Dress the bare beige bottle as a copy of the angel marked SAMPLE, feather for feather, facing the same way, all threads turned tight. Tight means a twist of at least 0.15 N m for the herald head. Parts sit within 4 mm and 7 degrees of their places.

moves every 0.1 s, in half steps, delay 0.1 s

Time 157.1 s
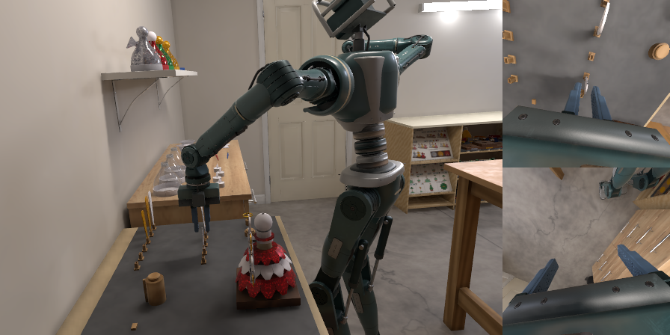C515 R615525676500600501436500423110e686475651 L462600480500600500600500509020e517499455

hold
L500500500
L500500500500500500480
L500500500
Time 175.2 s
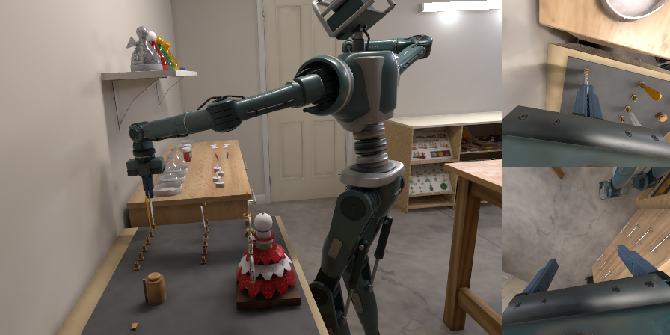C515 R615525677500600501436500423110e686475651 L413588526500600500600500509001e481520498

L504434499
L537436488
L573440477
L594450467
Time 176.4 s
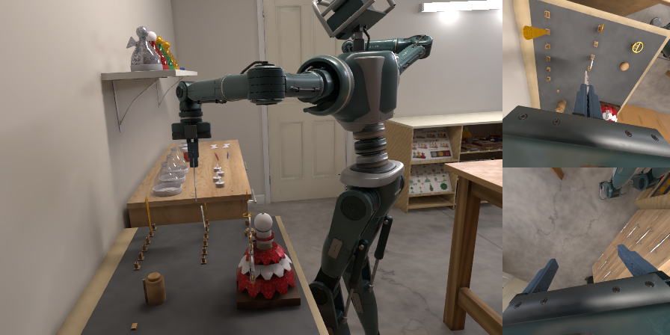C515 R615525677500600501436500423110e686475651 L458558503500599484600501507001e509500459

L584484417476502497500e577472466
L581490414475502496500
L578496411475502496500
L577504409476502497500
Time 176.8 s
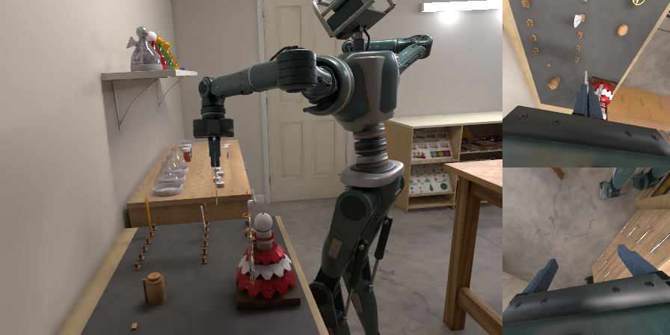C515 R615525676500600501436500423110e686475651 L476555485501594467600501505001e526493452

L576514411476502497500e584464489
L574524415476502497500e574472495
L568528426479502497500
L543520456487500498500
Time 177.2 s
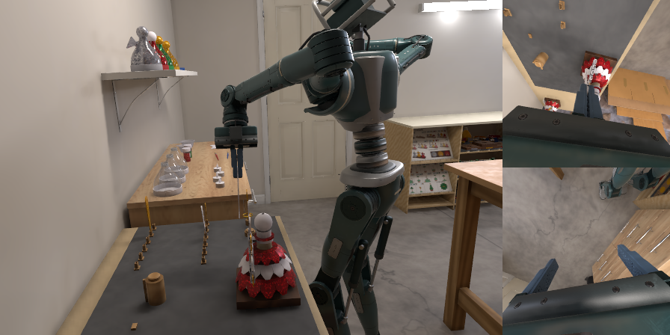C515 R615525676500600501436500423110e686475651 L492558466502587451600500504001e544485449

L516506485
hold
hold
L500502500
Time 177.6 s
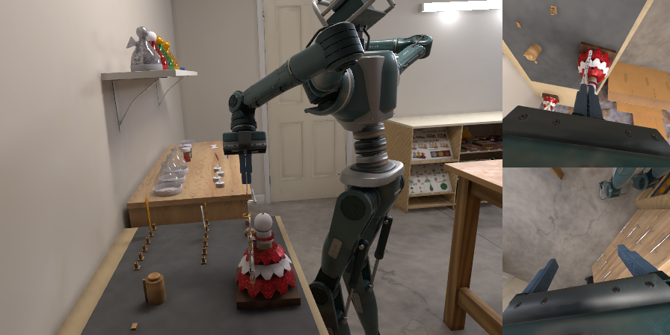C515 R615525677500600501436500423110e686475651 L495560463502585448600500504001e549482450

L500504497
L499506493
L500508492
L500510494
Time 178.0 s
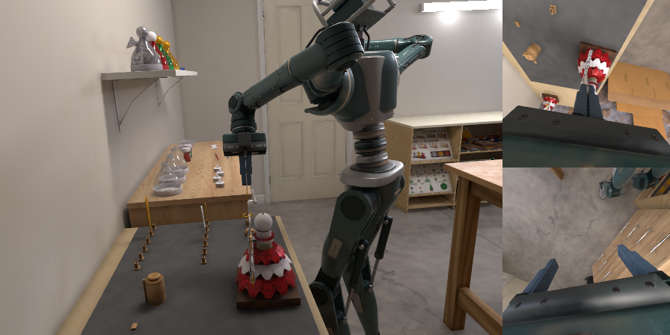C515 R615525677499600501436500423110e686475651 L495561462502585448600500504001e549482450

L500510494
L500510494
L500508494
L499508496
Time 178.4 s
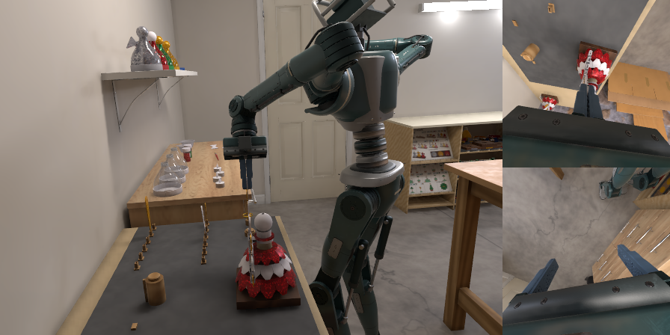C515 R615525677499600501436500423110e686475651 L496563461502585448600500504001e549482450

L499508496
L500510494
hold
L500500500
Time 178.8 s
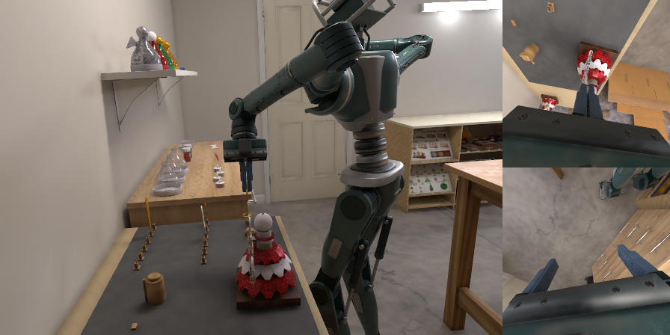C515 R615525677499600501436500423110e686475651 L496564460502585448600500504001e548482450

hold
hold
hold
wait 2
L500500500500500500513
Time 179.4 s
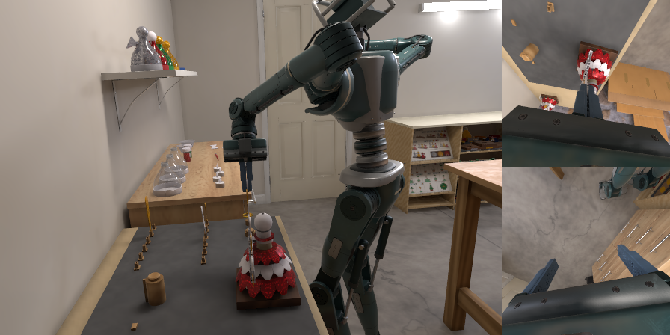C515 R615525677499600501436500423110e686475651 L496564460502585448600500504001e548482450

hold
hold
hold
hold
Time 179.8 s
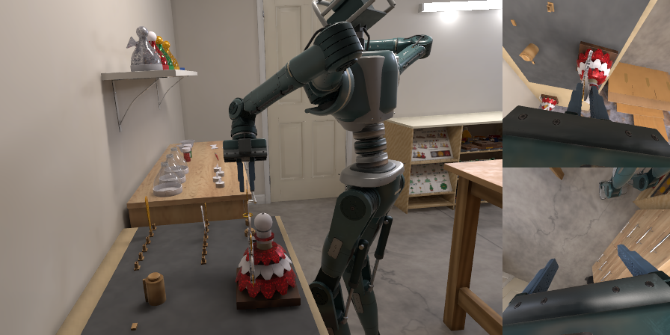C515 R615525677499600501436500423110e686475651 L495564460502585448600500504014e548482450

hold
L499480511
L494462527503500500506
L465462545507500502500
L435478556511500501500e436530498
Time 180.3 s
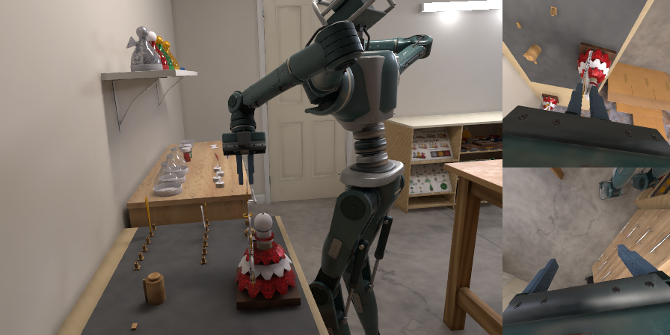C515 R615525677499600501436500423110e686475651 L494559464502586449600500504014e549482450

L415494561516498499500e418538501
L409504557517498501500e412542509
L409508557517498501500
L409510557517500501500
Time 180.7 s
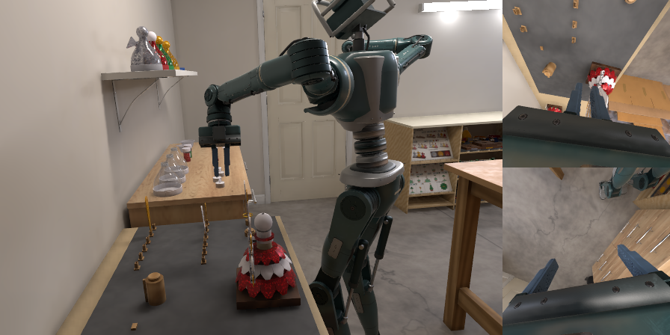C515 R615525676500600501436500423110e686475651 L476558476502591459600500505020e533489450

L408514556515500502500
L406516554517498504500
L409518555518498502500
L409518555515498502500
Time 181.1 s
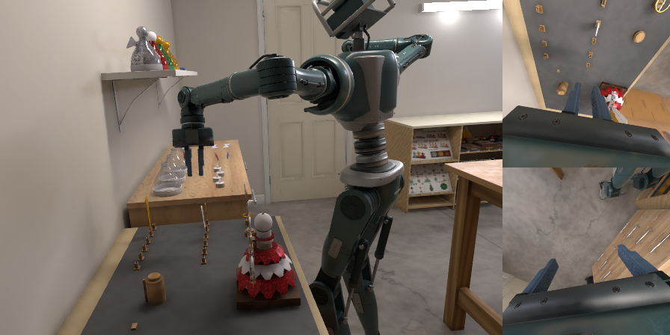C515 R615525677500600501436500423110e686475651 L457561488502596471600500506020e515496456

L408520553515500502500
L408524553517500504500
L409528552517498504500
L409530552517498504500
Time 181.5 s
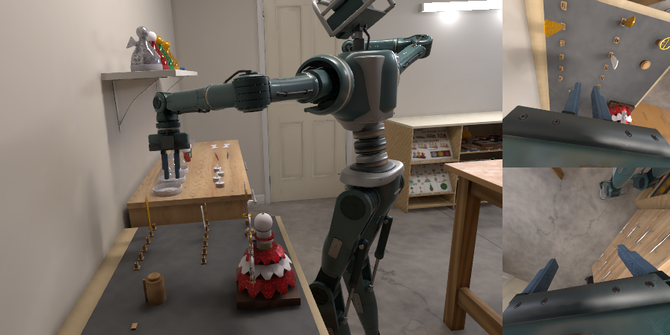C515 R615525677499600501436500423110e686475651 L438566500502599483600500507020e501504466

L411536550517500504500
L414542548517500504500
L426554540515498502500
L445560531513498502500
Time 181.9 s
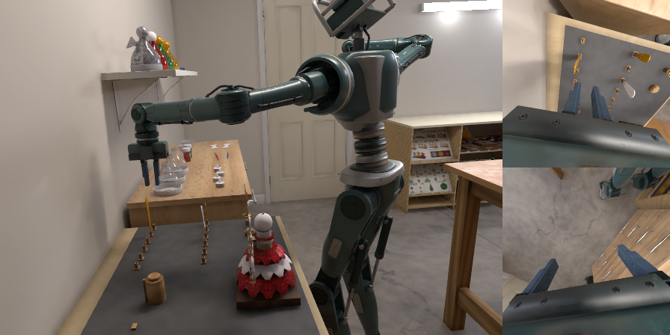C515 R615525677499600501436500423110e686475651 L419575511501600496600499508020e489513480

L470542514
L489516502503500503500
hold
hold
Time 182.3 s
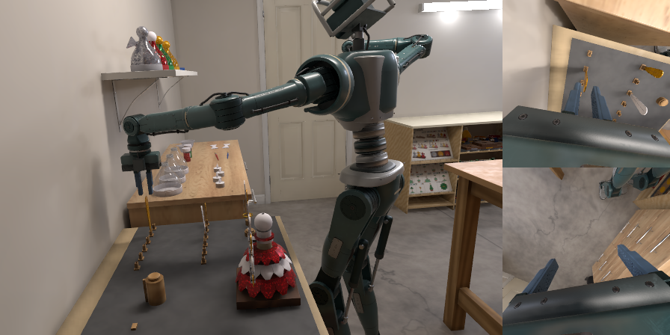C515 R615525677499600501436500423110e686475651 L414582514501600500600499509020e484517489

L500516500
L499534501
L500542500
L499538499
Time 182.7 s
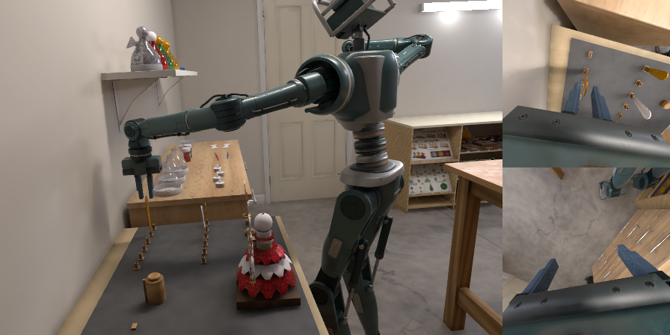C515 R615525677499600501436500423110e686475651 L414586514500600500600500509020e484518490

L499524499
hold
L500500500
L500500500500500500480
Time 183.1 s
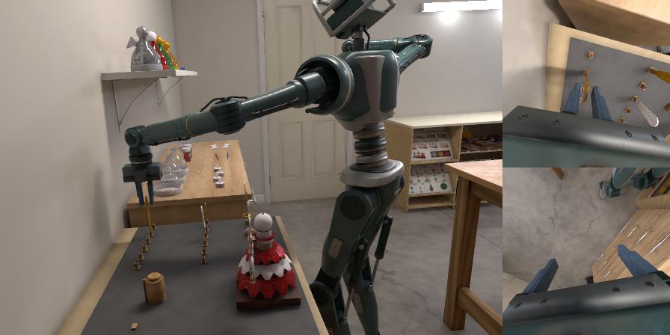C515 R615525677500600501436500423110e686475651 L414590514500600500600500509020e484520491

hold
L500500500
hold
hold
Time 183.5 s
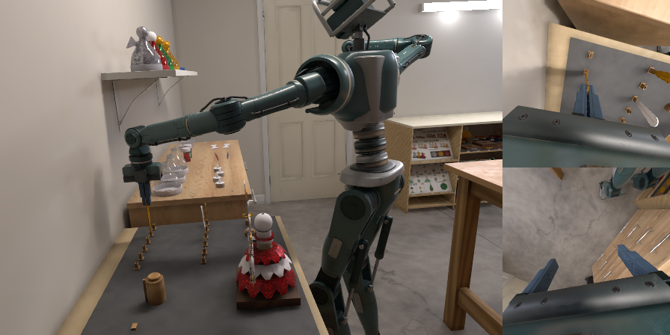C515 R615525677500600501436500423110e686475651 L414590514500600500600500509001e484520491

hold
L500480500
L500458500
L500442500
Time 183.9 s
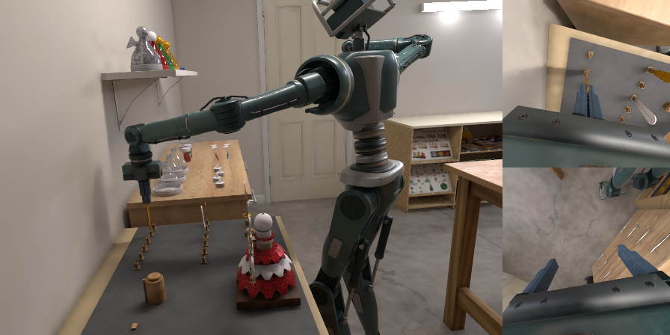C515 R615525677500600501436500423110e686475651 L414588514500600500600500509001e484520491

L507436496499500501500
L536442481490500501500
L571452466480502499500
L593464454476502497500
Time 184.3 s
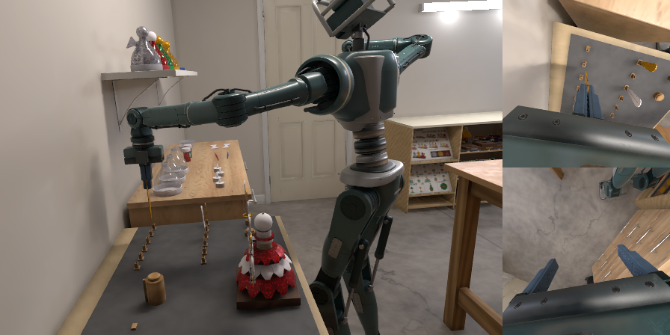C515 R615525677500600501436500423110e686475651 L419575511499600496600501509001e486515485

L600472450476502497500
L603482450476502497500
L603484450475502496500
L602486449475500496500e552466450
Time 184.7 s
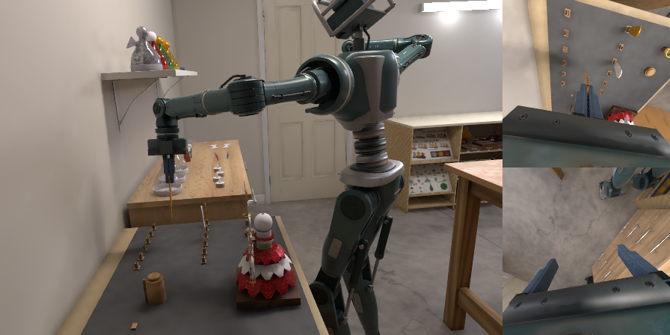C515 R615525677500600501436500423110e686475651 L440569501500597478600502507001e498507469

L602486449478500496500e555470456
L602488449478502496500e559472458
L603488447475502496500e557470465
L601490447475500496500
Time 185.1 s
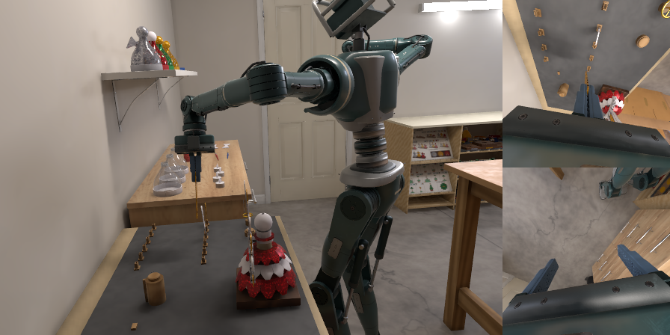C515 R615525677500600501436500423110e686475651 L461566490501592461600501505001e510500459

L602492446475500496500
L599494446476502497500
L601496444476502497500
L589504444476500497500
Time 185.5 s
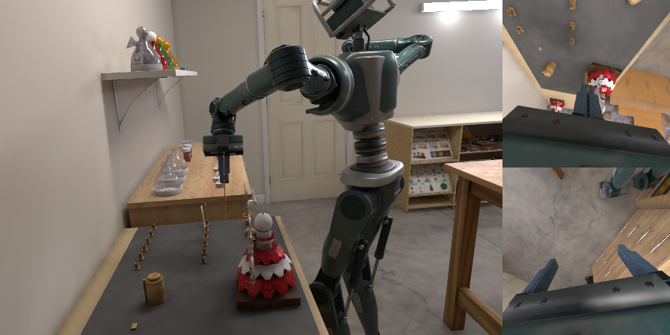C515 R615525676500600501436500423110e686475651 L482564479501584445600501504001e522492454

L575510449479500497500e536472495
L544508468487500498500
hold
hold
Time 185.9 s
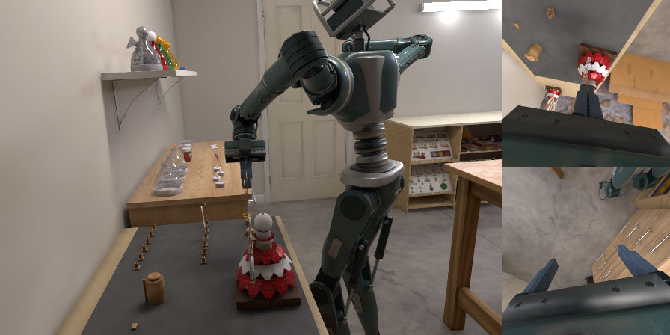C515 R615525676499600501436500423110e686475651 L495565470502576435600500503001e530485452

hold
hold
L499500499
L500504494
L500506492
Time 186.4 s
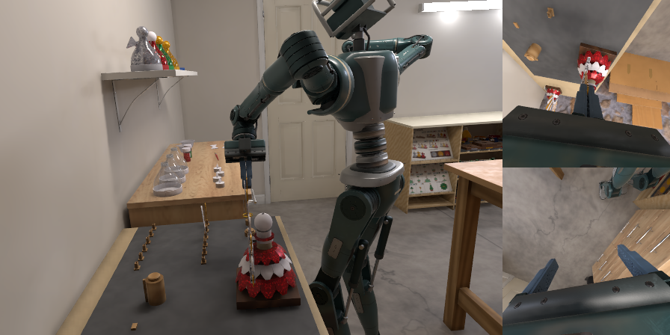C515 R615525677499600501436500423110e686475651 L495565470502576435600500504001e530485452

L500508492
L502508493
L502508493
L499508493
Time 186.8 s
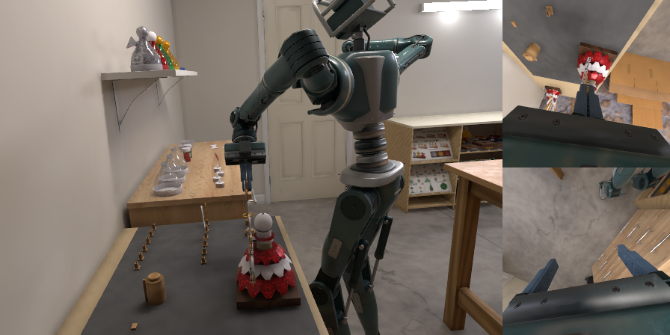C515 R615525677499600501436500423110e686475651 L495567468502576435600500504001e531485452

L499508493
L499508493
L500508492
L500508492
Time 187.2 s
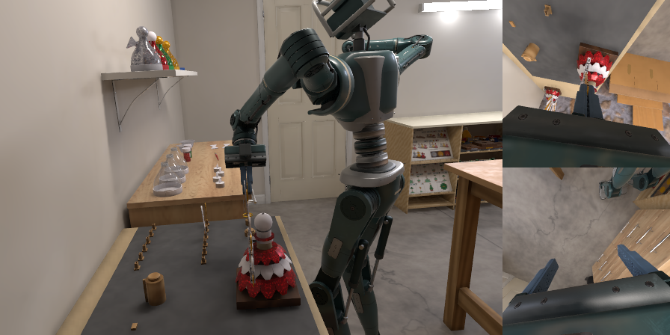C515 R615525677499600501436500423110e686475651 L495569467502576435600500504001e531484452

hold
L500500500
hold
hold
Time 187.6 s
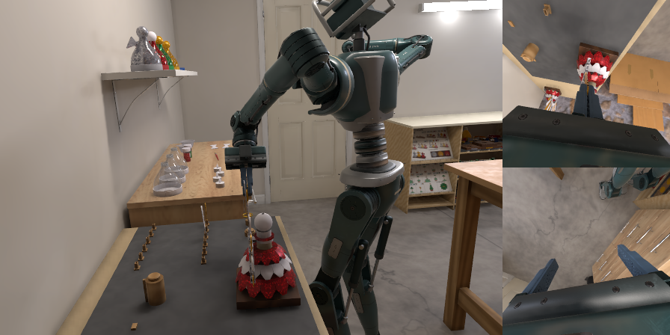C515 R615526677499600501436500423110e686475651 L495569466502576435600500504001e531484452

hold
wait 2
L500500500500500500513
hold
hold
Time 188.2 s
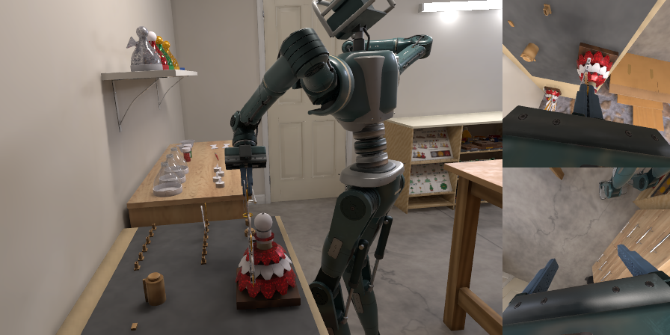C515 R615525677499600501436500423110e686475651 L495569466502576435600500504001e531484452

hold
hold
hold
L499482514
L494466532503500500506
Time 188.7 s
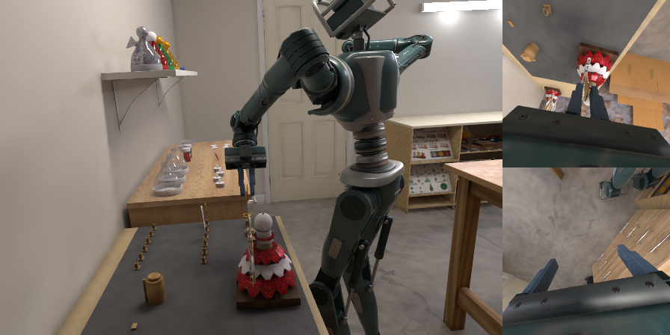C515 R615525677499600501436500423110e686475651 L495569466502576435600500504014e531484452

L471470558517498501500
L446486575531498502500
L428506581537498502500
L419522578540496502500e453542510
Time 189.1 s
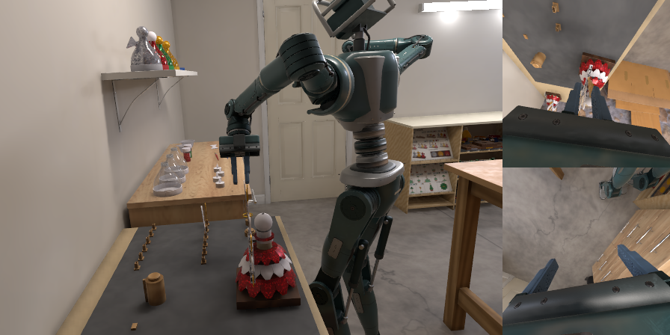C515 R615525677499600501436500423110e686475651 L489564478502583445600500505020e528487452

L420534575540496502500e451540514
L421540571540498502500e454538515
L426550567538498503500
L429560561539498505500
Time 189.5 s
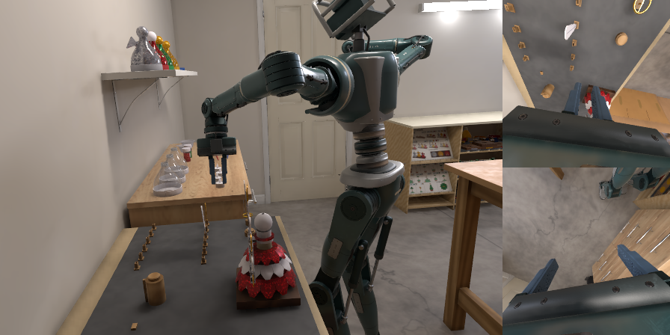C515 R615525677499600501436500423110e686475651 L473570494503596470600499507020e518496455

L445574549538498503500
L461576535534498502500
L481552517521498503500
hold
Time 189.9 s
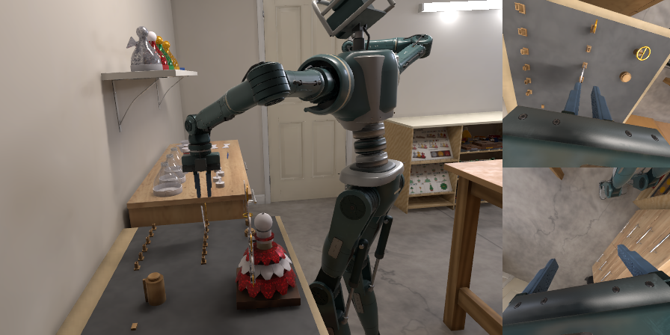C515 R615525677500600501436500423110e686475651 L461585505501600497600499509020e510500459

hold
hold
hold
hold
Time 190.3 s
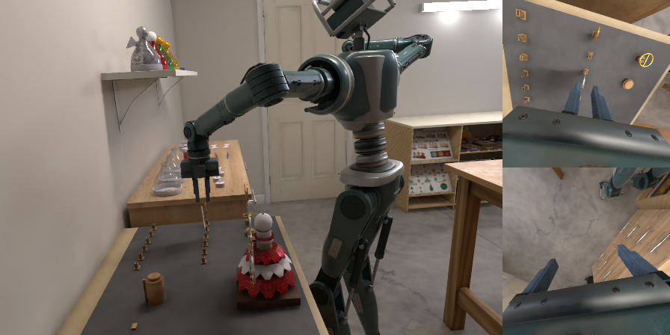C515 R615525677499600501436500423110e686475651 L460587505500600500600500510020e510500459

L500502500
hold
L500502500
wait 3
L501518499
L500534497
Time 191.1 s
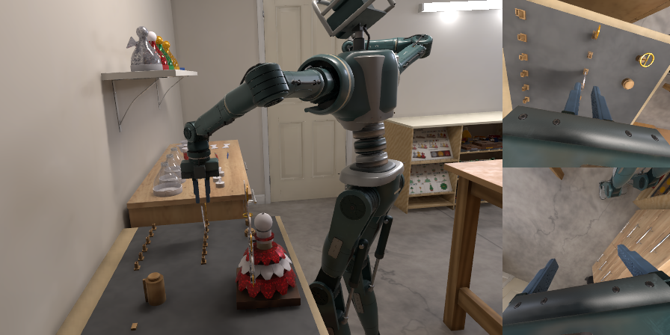C515 R615525677500600501436500423110e686475651 L460587505500600500600500510020e510500459

L499542496
L497538497
L501524499
L500508500
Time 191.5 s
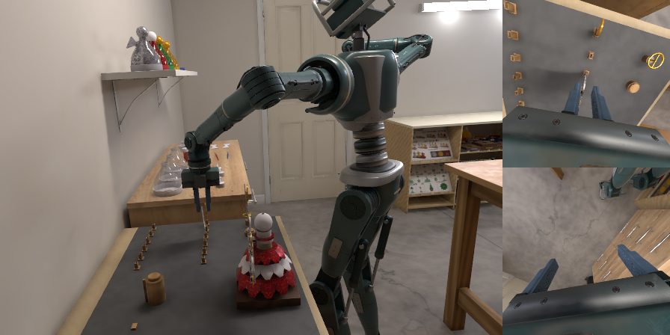C515 R615525676500600501436500423110e686475651 L460595504500600500600500510020e507502461

hold
L500500500500500500480
hold
hold
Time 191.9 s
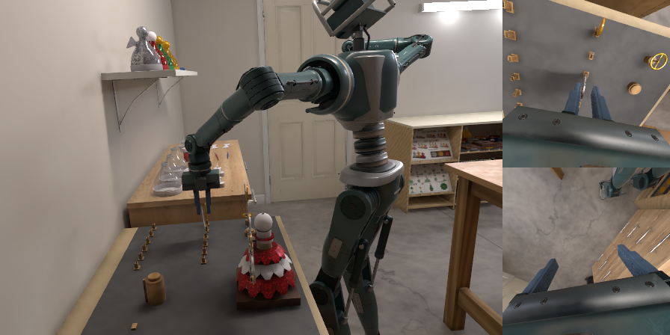C515 R615525677499600501436500423110e686475651 L460596504500600500600500510015e507502461

hold
hold
hold
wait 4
L499498501
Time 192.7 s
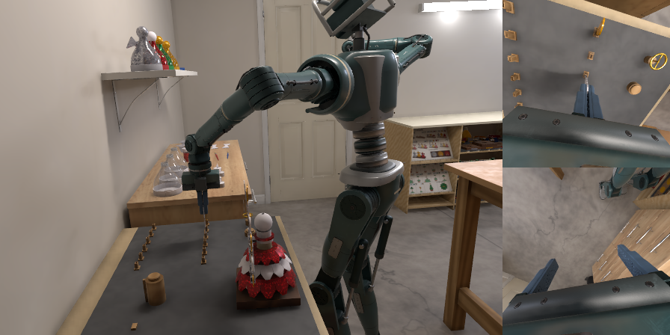C515 R615525677500600501436500423110e686475651 L460596504500600500600500510001e507502461

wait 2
L500500500
hold
L500498500
L500482500
L500460500
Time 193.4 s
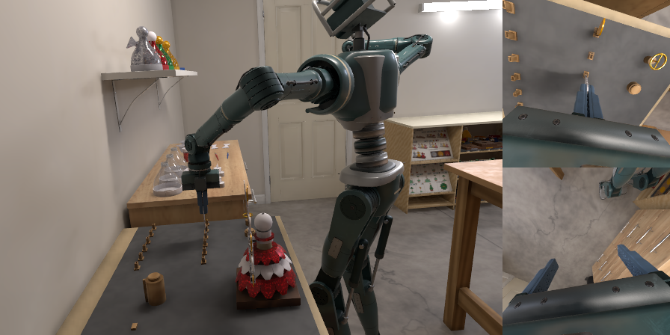C515 R615525677500600501436500423110e686475651 L460596505500600500600500510001e507502461

L500442500
L504434499497500500500
L513428491485502498500
L524426481470502497500e513500491
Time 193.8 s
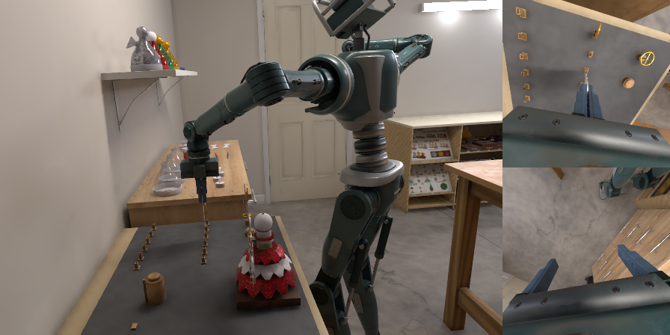C515 R615525677500600501436500423110e686475651 L460585504500600499600500510001e511499459

L543434470460502498500
L559448461460502498500
L572466454460502498500
L575480452459502496500
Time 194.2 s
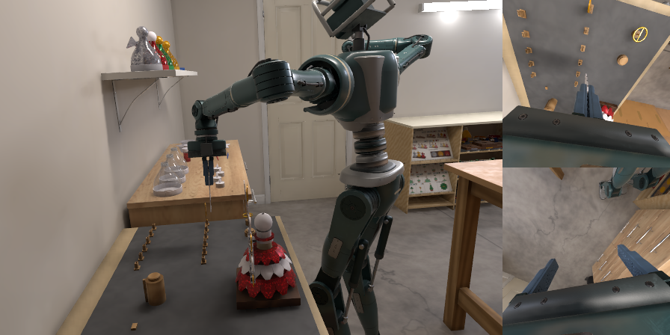C515 R615525677500600501436500423110e686475651 L468571499501597475600501508001e514498457

L575492446459502496500
L572500443459500496500
L568510439459500496500
L561520437462502497500
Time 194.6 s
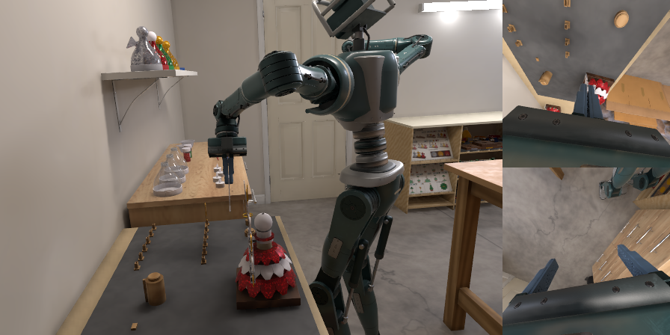C515 R615525677500600501436500423110e686475651 L484568488502585448600501506001e518494455

L549530435462502497500
L535534437465502497500
L516524461478500496500
L504508486
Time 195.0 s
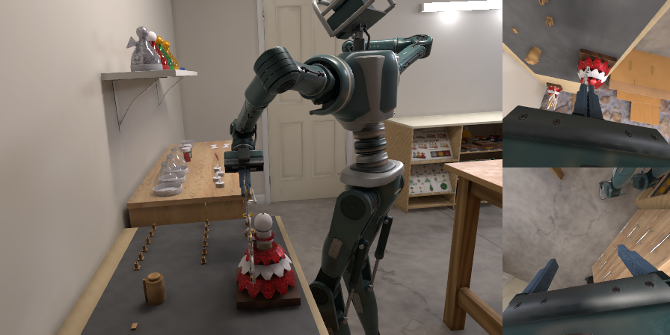C515 R615525677499600501436500423110e686475651 L494574474503568427600500504001e515493457

hold
hold
L500502500
L500504497
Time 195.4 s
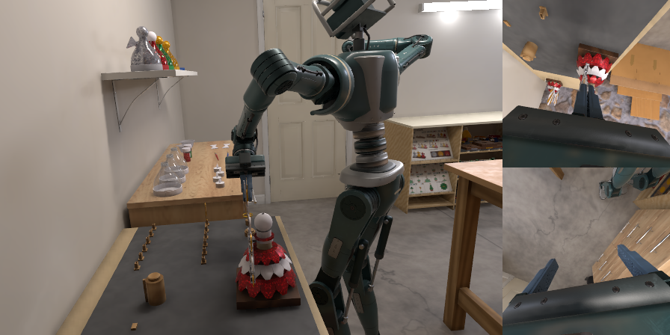C515 R615525677499600501436500423110e686475651 L495575472504565424600500505001e514493457

L500506494
L499506493
L499506493
L500508492
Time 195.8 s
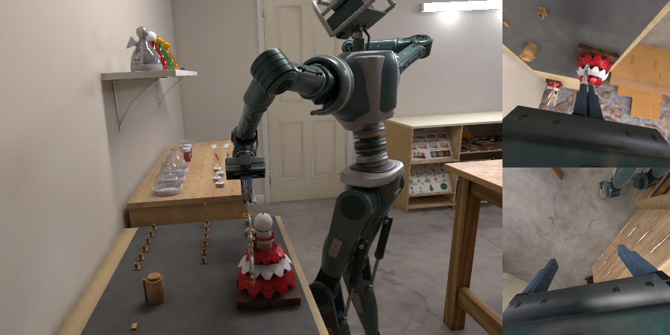C515 R615525677499600501436500423110e686475651 L495576471504565425600499505001e514493457

L500508492e506502495
L500508492
L500508492
L500508492
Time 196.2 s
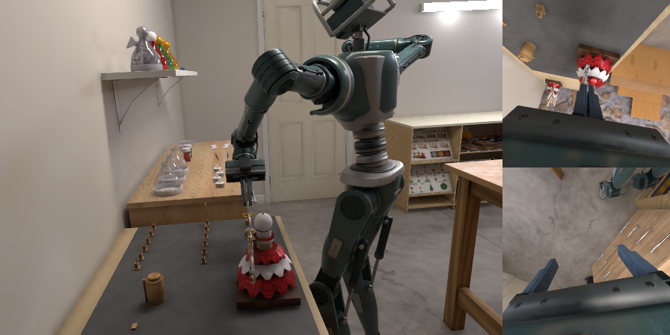C515 R615525677499600501436500423110e686475651 L495577469504565424600500505001e515494457

L502506493
L502504496
hold
hold
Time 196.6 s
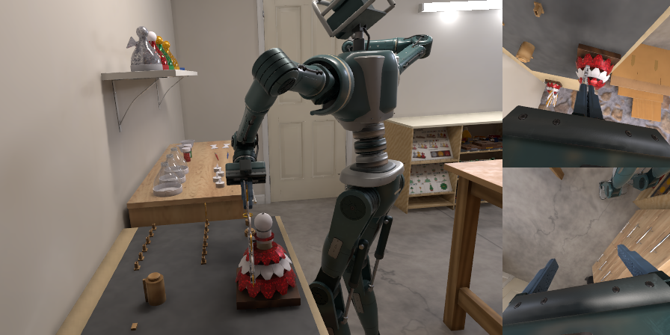C515 R615525677499600501436500423110e686475651 L495579468504565424600499505001e515493457

L500500500500500500513
hold
hold
hold
